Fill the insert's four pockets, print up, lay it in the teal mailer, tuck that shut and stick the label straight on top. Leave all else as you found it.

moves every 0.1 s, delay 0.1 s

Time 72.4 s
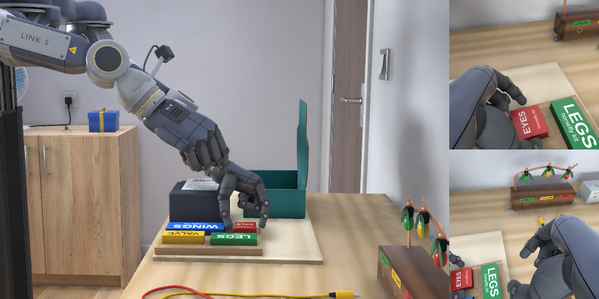C509 R493545473529586541581501441019t515523624i515570625m506544574r490540566l479539560e383481447 L509576499503581442400504501033t513486624i515423626m506455562r490457556l478458551e468531607

R501513513493516506500 L499467529500497500500m500502507r500502506l501502505e509495525
R501512513493516506500 L498467539501496500500m500502508r500501505l501501504e508496531
R501512512494516506500 L499469545501495501500t501492500i500509500m500500507r500501508l501501507e505498534
R500512511495516507500 L499472547501495501500t501488500i500513500m500499505e501500535
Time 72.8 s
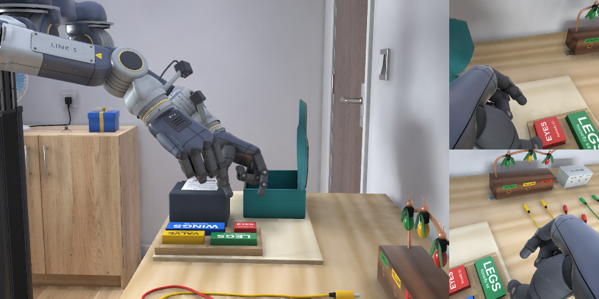C509 R493551478530592525565500424019t515523624i515570625m506544574r490540566l479539560e394490445 L509562511506582442400504496030t514485624i515423626m506457569r490459561l478460554e471530618

R500512511495516508500 L498476549501494500500t501489500i501514500e498501536
R500512511496516508500 L498482552501493501500t500490500i500507499e495503537
R500512511496516508500 L498488554501493501500t500499500i500504499e491505538
R501512511496516508500 L498492555501493501500t500494499i501509498m500500498r500500498l500500499e487506539
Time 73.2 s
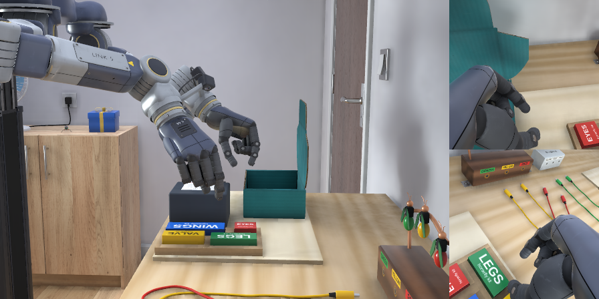C509 R493557482524596512544500410019t515523624i515570625m506544574r490540566l479539560e414495446 L509551532510582444401503487011t515472624i515437626m506456574r490460566l479461559e470530634

R501512511497515508500 L498494555501493501500t500499500i500499500m500500501r499500500l500501500e484507538
R501512511498515509500 L498495555501493501500t500494499i500504499m500500499r500500499l500500499e481506538
R501513511498516509500 L497495555501493502500t500499501i500497501m500500501r500500501l500500501e478505537
R501514512499516508500e533511519 L498494556501493502500t500497500i500502500e475504536
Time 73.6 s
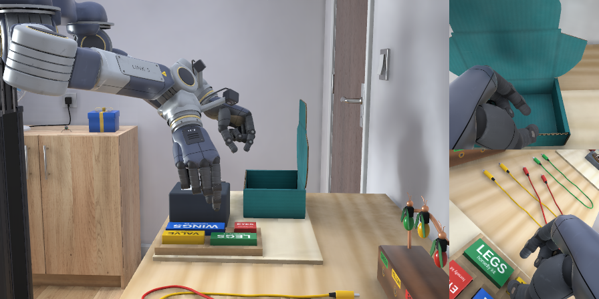C509 R494563486514599503521500402019t515523624i515570625m506544574r490540566l479539560e432500452 L509548556515583446403503476005t515469624i516440625m506456574r490460565l478461559e463533651

R500515512499514508500e530504519 L498495556501493501500t500492498i501508498m500500497r500500498l501500498e472503534
R500515512500513508500e528499519 L498495555501493501500t500501500i500498500m500500501r500500501l501500500e470501533
R501511509500510505500e520498514 L498494555501493501500t500503501i499495501m500500501r500500501e469499531
L498495554501494501500e466499529
